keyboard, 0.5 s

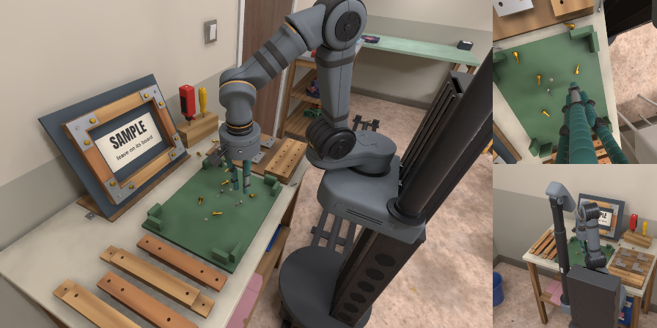R 22 514 551, 9 99 7, 100 -9 1, 21. Base. Camera 582, 4 62 79, 100 -7 0

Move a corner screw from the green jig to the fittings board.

> d4 f26 w1 i4 e21
